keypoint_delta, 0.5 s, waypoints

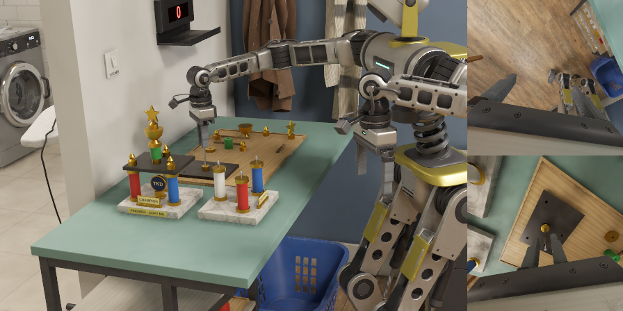R -129 682 2042, 0 100 0, -35 0 94, 22. L 274 564 1386, 0 100 0, -26 0 96, 110. Base. Camera 793, -2 34 94, 100 5 0

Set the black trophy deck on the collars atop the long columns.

R501526500498500501499500501 L500500500 B500500500
